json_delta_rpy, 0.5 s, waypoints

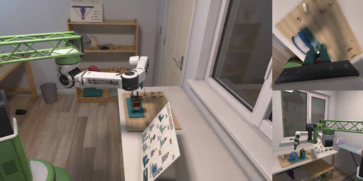R 846 11 980, 25 1 -97, 61 -78 15, 21. Base. Camera 109 -1098 1659, 47 74 -47, 85 -52 3

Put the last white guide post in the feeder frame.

{"arm": {"position": {"x": 46.5, "y": 49.1, "z": -8.0}, "rotation": {"roll": 6.0, "pitch": -11.2, "yaw": -23.1}}, "base": {"forward": 0.0, "left": -0.1, "turn_left": 0.0}}
